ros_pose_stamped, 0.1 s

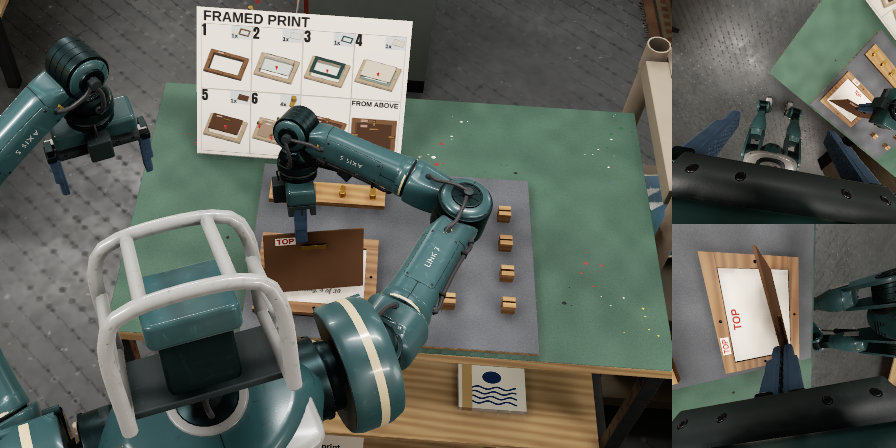R 410 -266 150, -33 9 -94, -91 24 34, 2. L 415 28 441, 0 0 -100, 0 -100 0, 110. Base. Camera -490 67 1484, 54 -24 -80, -38 -93 2
right_pose: {position: {x: 0.4102, y: -0.2662, z: 0.1504}, orientation: {x: 0.599, y: -0.782, z: -0.139, w: 0.104}}
right_gripper: {position: 0.0019}
left_pose: {position: {x: 0.4154, y: 0.0283, z: 0.4408}, orientation: {x: 1.000, y: 0.000, z: 0.000, w: 0.000}}
left_gripper: {position: 0.1100}
base: {forward: 0.0000, left: 0.0000, turn_left: 0.000}

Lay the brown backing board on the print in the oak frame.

right_pose: {position: {x: 0.4102, y: -0.2661, z: 0.1459}, orientation: {x: 0.599, y: -0.782, z: -0.139, w: 0.104}}
right_gripper: {position: 0.0003}
left_pose: {position: {x: 0.4154, y: 0.0284, z: 0.4408}, orientation: {x: 1.000, y: 0.000, z: 0.000, w: 0.000}}
base: {forward: -0.0001, left: 0.0000, turn_left: 0.000}
